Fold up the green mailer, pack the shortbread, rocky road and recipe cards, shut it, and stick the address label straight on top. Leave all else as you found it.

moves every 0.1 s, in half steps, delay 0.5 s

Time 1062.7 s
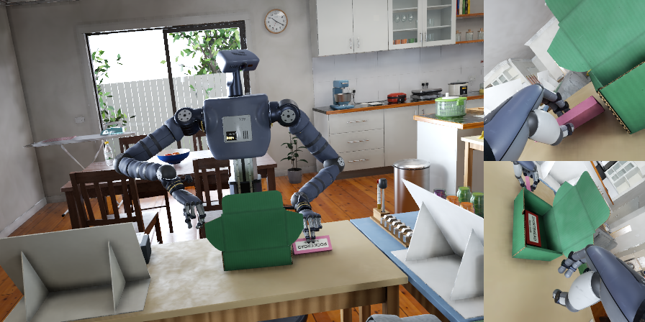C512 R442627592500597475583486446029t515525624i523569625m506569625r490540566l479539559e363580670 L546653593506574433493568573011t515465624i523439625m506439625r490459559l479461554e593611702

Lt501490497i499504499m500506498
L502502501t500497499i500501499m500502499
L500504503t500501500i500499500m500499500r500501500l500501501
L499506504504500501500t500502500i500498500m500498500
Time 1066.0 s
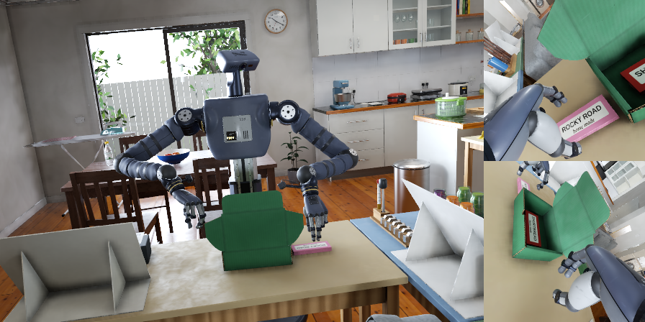C512 R442627592500597475583486446029t515525624i523569625m506569625r490540566l479539559e363580670 L547650593500600498491502600074t515498625i524409625m507408625r490460566l479461560e601602677

hold
Lt500496500i500506500m500505500
hold
Li500506500m500505500
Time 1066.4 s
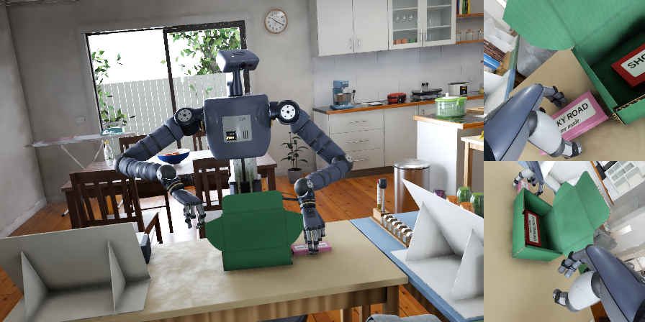C512 R442627592500597475583486446029t515525624i523569625m506569625r490540566l479539559e363580670 L546658592500600498491502600075t515498624i524409625m507408625r490460566l479461560e598604678

Lt500495500i500505500m500505500
Li500506500m500505500
Lt500494500i500505500m500505500
Li500505500m500505500
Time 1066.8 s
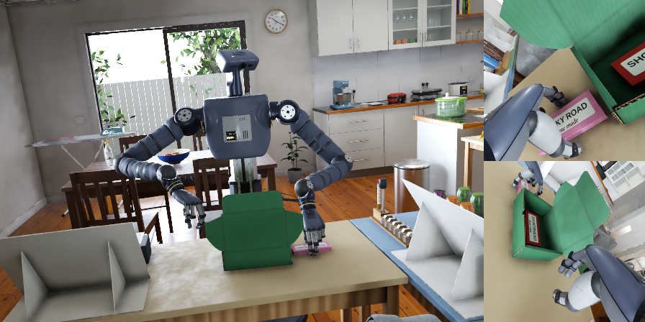C512 R442627592500597475583486446029t515525624i523569625m506569625r490540566l479539559e363580670 L546658592500600498491502600073t515498624i523410625m507409625r490460566l479461560e598604678

Lt500494500i500499500m500505500
Lt500493500i500499500m500505500
Lm500505500
Lt500493500m499500500
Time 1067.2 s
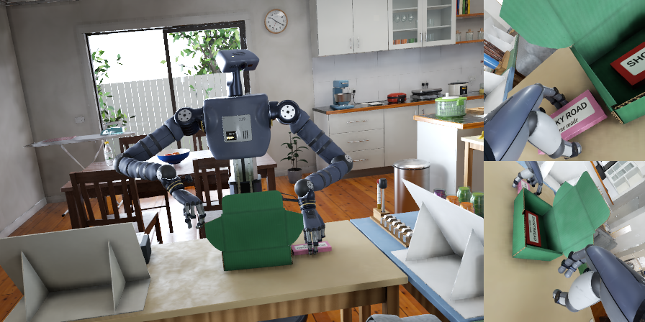C512 R442627592500597475583486446029t515525624i523569625m506569625r490540566l479539559e363580670 L546659593500600498491502600065t515497624i523418625m507416625r490460566l479461560e598604678

Lt500493500m500499500
hold
Lt501493500
Lt501493500
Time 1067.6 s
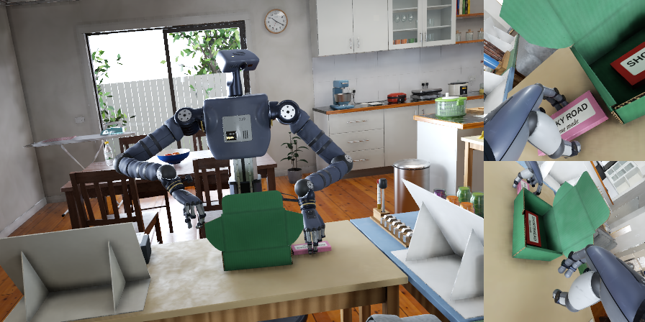C512 R442627592500597475583486446029t515525624i523569625m506569625r490540566l479539559e363580670 L546658593500600498491502600059t515494624i524419625m507422625r490460566l479461560e598604678

hold
Lt500493500
Lt501493500i500502500m500502499
Lt501485500i500507500m500506499r500499498l500500498
Lt502476498i499511499m499510498r500500497l500500497
Lt502474497i499510499m499511498
Lt502473495i499510498m499512497r500500497l501500497
Lm500512497r500500497
Ll501499498
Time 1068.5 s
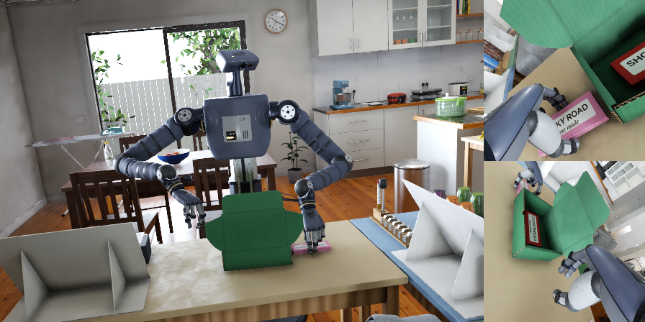C512 R442627592500597475583486446029t515525624i523569625m506569625r490540566l479539559e363580670 L546658593500600499491501600055t515491624i524420625m507422625r490460566l479461560e598604678

Lr500500497l500500498
L501496498
L501478498r499499497l500500498
L501462498
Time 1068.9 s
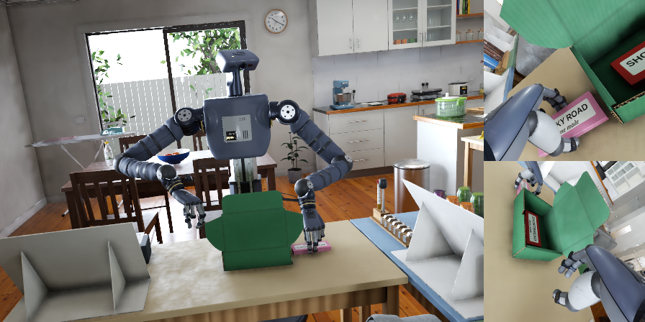C512 R442627592500597475583486446029t515525624i523569625m506569625r490540566l479539559e363580670 L546658593500600499491501600050t515488624i523424625m506424625r491460562l479461556e598604678

L500456500
L499466502t501475496i499511499m500513497r500499499l500499499
L499484502
L500496500
Lr500499499l500499499
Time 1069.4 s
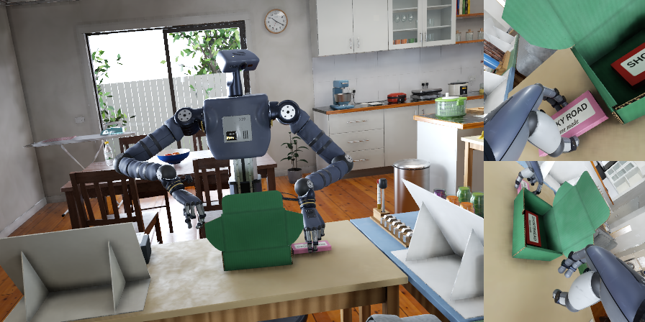C512 R442627592500597475583486446029t515525624i523569625m506569625r490540566l479539559e363580670 L546657593500600499491501600049t515488624i523423625m506423625r490460558l479461553e599604678

hold
L500480500
L503446500
L491426498
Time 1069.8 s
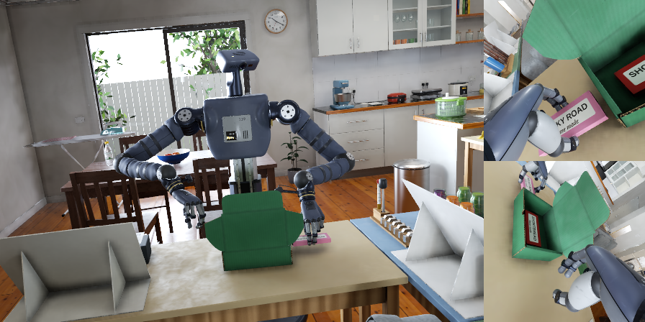C512 R442627592500597475583486446029t515525624i523569625m506569625r490540566l479539559e363580670 L546650593500600498491502600049t515488624i523423626m507423625r490459557l478459552e600602677

L467428497
L438450494501504498500e465516451
L415478491501506498500e446528446
L403496489e429536448
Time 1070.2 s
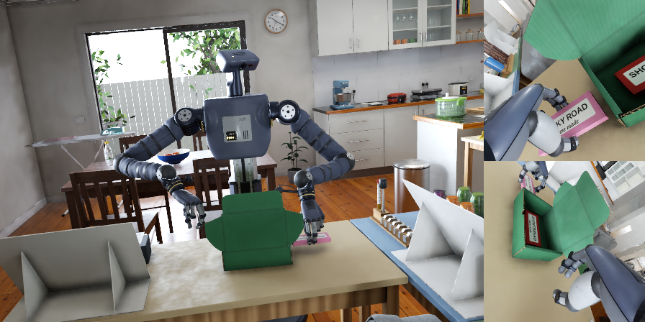C512 R442627592500597475583486446029t515525624i523569625m506569625r490540566l479539559e363580670 L546647593500600498491502600049t515488624i523423626m507423625r490458556l478459551e601601676

L399502488500504500500
L400502487
L402504485500502500500
L404510485500502500500
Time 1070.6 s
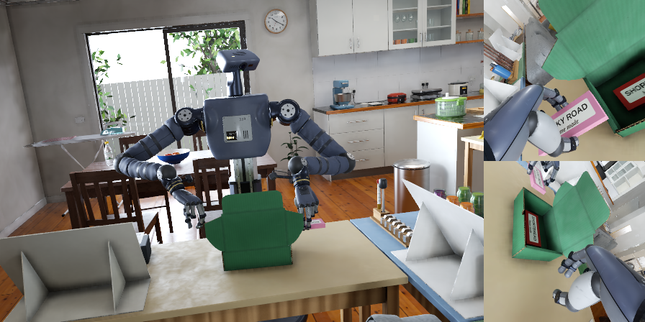C512 R442627592500597475583486446029t515525624i523569625m506569625r490540566l479539559e363580670 L537634592501600498493502600049t515488624i523423626m507423625r490458556l478459551e594604666

L407516485
L429532487499502502500
L461556492e474508500
L487566494
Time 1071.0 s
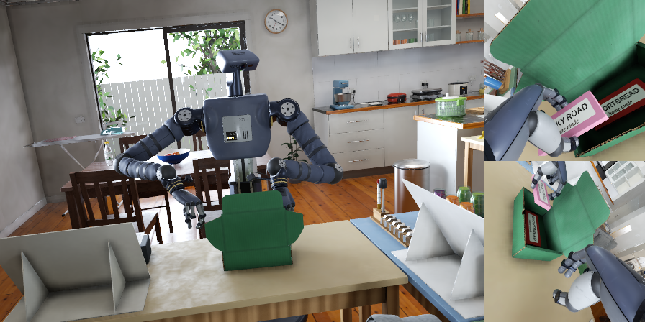C512 R442627592500597475583486446029t515525624i523569625m506569625r490540566l479539559e363580670 L517634589500600498495502600049t515488624i523423626m507423625r490458556l478459551e581609658

L500556497
L501544498
L501534498
L500522500
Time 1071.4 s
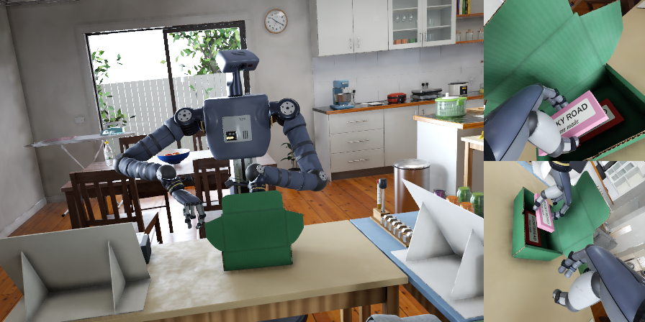C512 R442627592500597475583486446029t515525624i523569625m506569625r490540566l479539559e363580670 L498639586501600498496502600049t515488624i523423626m507423626r490458556l478459551e564613652

L500510503
hold
L502504501
hold
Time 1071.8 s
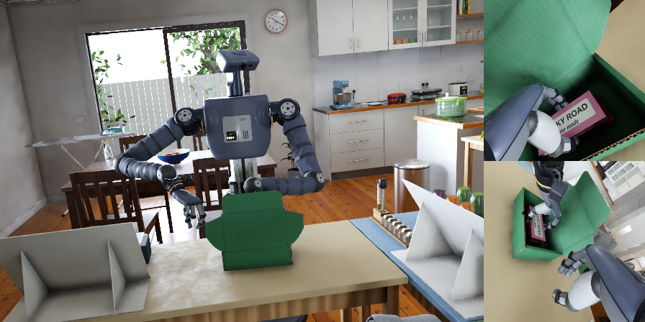C512 R442627592500597475583486446029t515525624i523569625m506569625r490540566l479539559e363580670 L496651585500600498497502600049t515488624i523423626m507423626r490458556l478459551e563615655

R477498500501504498500t500491500i500508500m500508500 Lt501487499i500505499m500507498
R436496503504514498500t500483500i500517500m500517500 Lt500499500i500500501m500501500
R407494505507520498500t500476500i500523500m500523500 L500498503t500501500i500498500m500498500
R399492504507522498500t500474500i500525500m500525500 L500484503t500502500i500497500m500497500
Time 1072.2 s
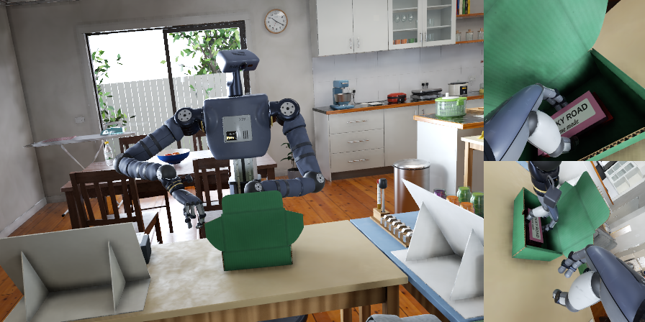C512 R442627592500597475583486446029t515525624i523569625m506569625r490540566l479539559e363580670 L496654585500600498497502600049t514488624i523423626m507423625r490458556l478459551e562615656

R399492504507522498500t500480499i500519499m500520500 L502460504t500503500i500496500m500496500
R399492504507522498500 L504436508t500507500i500492500m500492500r500501502l500501501
R399494504507520498500t500496499 L506422512t500509500i500489500m500488500r500503503l500501504e506486479
R401496502508520496500 L506416512t500506500r500501506l500501503
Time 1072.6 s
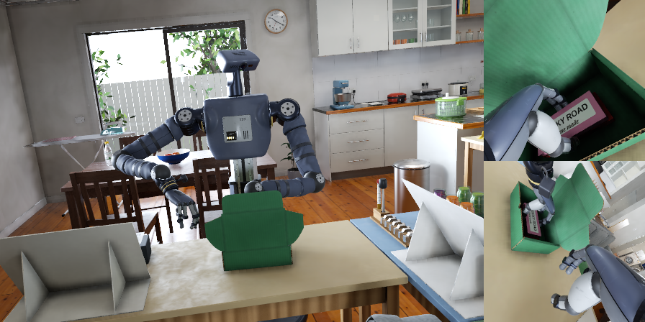C512 R433627593500597477579486440052t515514625i523581626m506581625r490540566l479539559e360577673 L496654585500600498497502600052t515489624i524422626m507422626r490458556l478459551e562615656

R400498500505520497500i500501500 L522434515501508498500l501501505
R400500497505520497500 L552466518498522496500m499499500r500500503l501501504
R401504495507518498500 L577488523495530496500r500500502l501501504
R403508494506516499500 L584492526494534498500r500500502l500500502
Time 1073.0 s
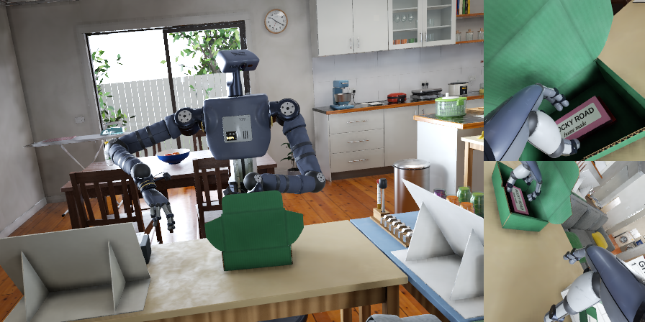C512 R408625594498599483566488426096t515490624i523604625m506604625r490540566l479539559e352563686 L496641587500600498497502600068t514496624i524413626m507413626r490459558l478459553e563613653

R402514491506516499500 L582492525495534496500r500500502l500500502e613454544
R400518487504514498500 L581492524494534495500r500500502e610442545
R402520485504514498500 L579494523493534497500r500500502e607434552
R402520485506514499500 L579494523494532498500e599422556
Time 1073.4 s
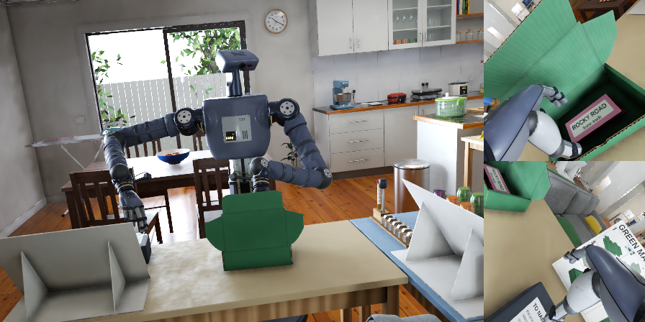C512 R385625593499599488554490416096t515490624i524605625m506605625r490540566l479539559e350556691 L506632591502600496511504599075t514499624i524409626m506408626r490460563l479461558e576610655

R403518486503514500500 L581492524494532498500
R403518486503514500500 L581492524493534497500
R402520485506512499500 L579490523493534497500
R400520484506512499500 L578490521493532497500
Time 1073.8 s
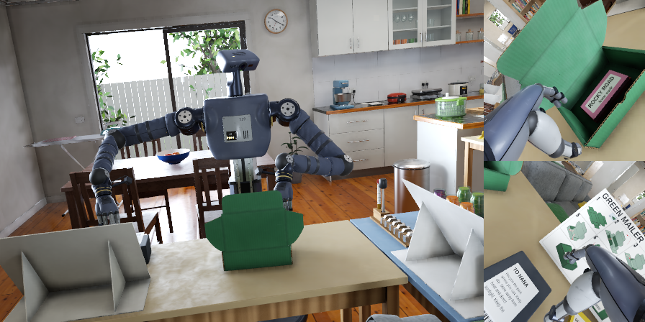C512 R363629591500600492544493410096t515490624i524605625m506605625r490540566l479539559e350557691 L525630596503599490537509593075t514499624i524409626m506408626r490460565l479461560e600598665

R406520486503514500500 L560494515493524499500
R416518487503512500500 L528496507497512500500
R425514488504510501500
R455510492
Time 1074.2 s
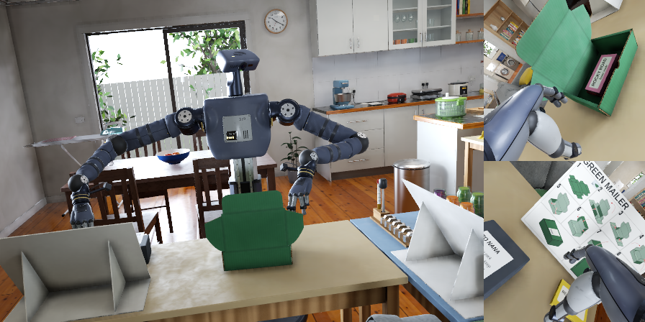C512 R344632589500600495535495407096t515490624i524605625m506605625r490540566l479539559e352562687 L540628600502599484557512582075t514499624i524409626m506408626r490460566l479461560e615582675

R485504496
R497498500500502503500
hold
L500500500
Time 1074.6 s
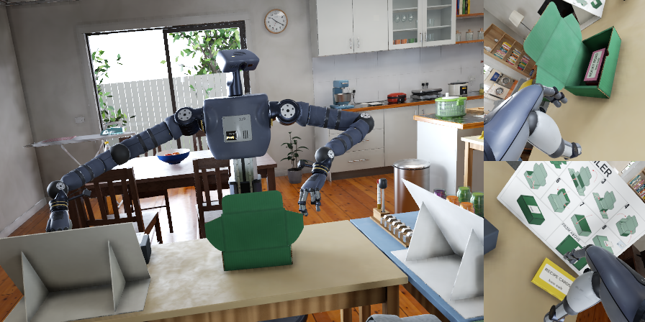C512 R323637586502600498526497404096t515490624i524605625m506605625r490540566l479539559e359571670 L550627603501598480568514572075t514499624i524409626m506408626r490460566l479461560e624562682

hold
B508500500
B522500500
B532500499
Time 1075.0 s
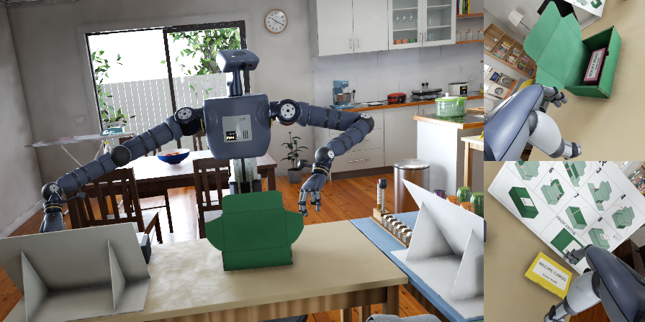C512 R321637586501600498525498403096t515490624i524605625m506605625r490540566l479539559e360571668 L550627603501598480568514572075t514499624i524409626m506408626r490460566l479461560e623563681

B530500498
B517500498
hold
hold
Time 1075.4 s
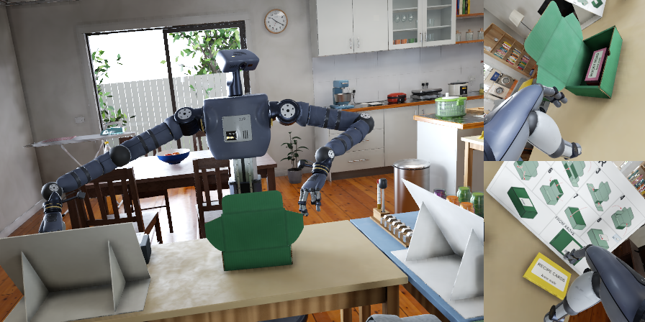C512 R321637583501600498525498403096t515490624i524605625m506605625r490540566l479539559e360571666 L550626601501598480568514572075t514499624i524409626m506408626r490460566l479461560e623563680

hold
hold
hold
hold
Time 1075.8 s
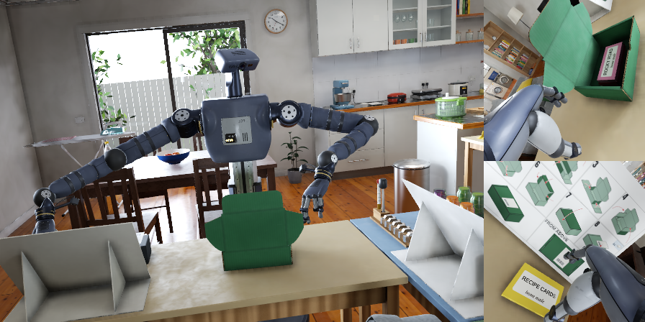C512 R320638571501600499525499403096t515490624i524605625m506605625r490540566l479539559e359571656 L549628588501598482568513572075t514499624i524409626m506408626r490460566l479461560e623563669

hold
hold
hold
R514544501499500504500t500502501i500498501m500499500
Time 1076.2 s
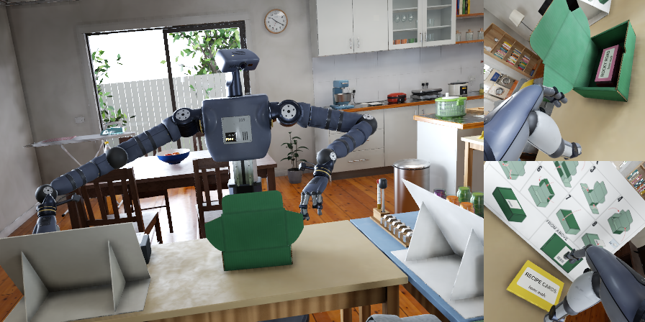C512 R320637574501600498525498403096t515490624i524605625m506605625r490540566l479539559e359571656 L550627591501598480568514572075t514499624i524409626m506408626r490460566l479461560e623563669

R526586503498500509500t500505501
R523590506498502509500t500510502i500496501m500496500r500500498l500500499
R513572506t500503501i500499500m500499500r500500499l500501500
R509556502t500498500m500499500l500500501
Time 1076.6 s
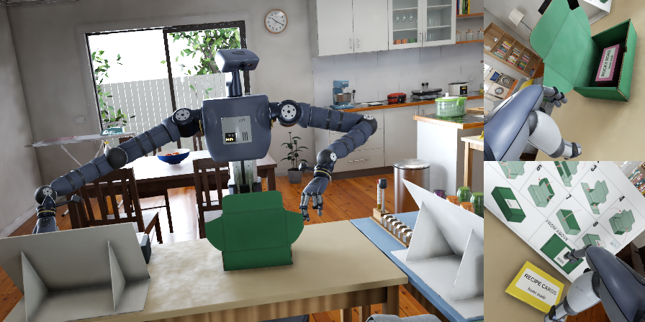C512 R320637573501600498525498403096t515490624i524605625m506605625r490540566l479539559e359571655 L550627591501598480568514572075t514499624i524409626m506408626r490460566l479461560e623563669

R504540498r500500501l500500501
R501520498t500496499
hold
R500508503
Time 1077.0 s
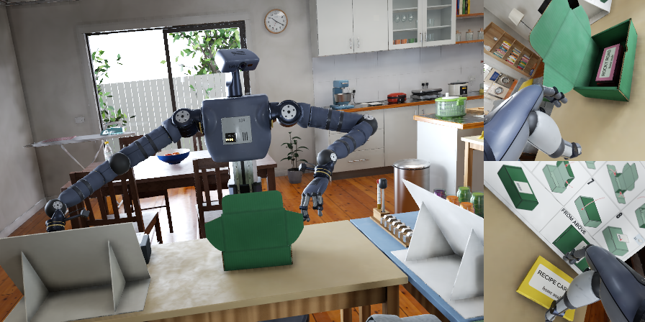C512 R325654574496600497524498403090t515497625i523601626m506602625r490540565l479539559e362579657 L550627590501598480568514572075t514499624i524409626m506408626r490460566l479461560e623563669

Rm501500500
Rt501504500i500495500m501496500
Ri500494500m501495500
Rt500506500m500494500
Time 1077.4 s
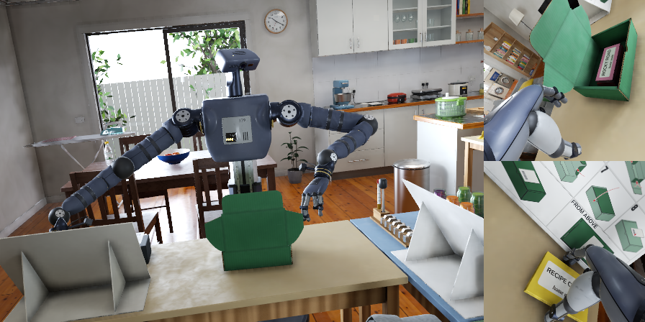C512 R325659574495600497524498403095t515492624i523602625m506602625r490540566l478539560e365581653 L550627590501598480568514572075t514499624i524409626m506408626r490460566l479461560e623563669

Rt500508501i500495500m500494501
Rt500509501i500494500m500494501
Ri500494500m500494500
Rt501509501i500494500
